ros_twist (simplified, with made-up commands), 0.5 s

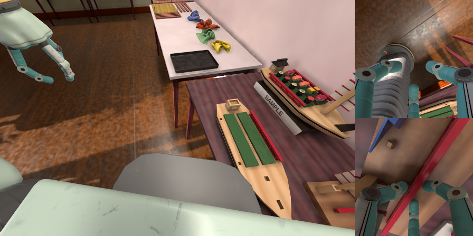R 193 -659 54, 0 0 -100, -98 -18 0, 30, tips 0 -20 147, 21 12 147, -21 12 147. L 369 393 359, 0 -1 -100, 96 29 0, 46, tips 0 31 146, 26 -15 147, -27 -15 147. Base. Camera 95 9 586, 58 8 -81, 14 -99 0

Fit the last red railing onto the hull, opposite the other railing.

right_twist: {linear: {x: 0.000, y: 0.000, z: 0.000}, angular: {x: 0.00, y: 0.00, z: 0.00}}
right_gripper: {position: 0.008}
right_thumb: {thumb_x: 0.000, thumb_y: 0.032, thumb_z: -0.007}
right_index: {index_x: -0.005, index_y: -0.004, index_z: -0.002}
right_middle: {middle_x: 0.005, middle_y: -0.004, middle_z: -0.003}
left_twist: {linear: {x: 0.000, y: 0.000, z: 0.000}, angular: {x: 0.00, y: 0.00, z: 0.00}}
left_gripper: {position: 0.046}
left_thumb: {thumb_x: 0.000, thumb_y: 0.000, thumb_z: 0.000}
left_index: {index_x: 0.000, index_y: 0.000, index_z: 0.000}
left_middle: {middle_x: 0.000, middle_y: 0.000, middle_z: 0.000}
cmd_vel: {linear: {x: 0.000, y: 0.000}, angular: {z: 0.000}}
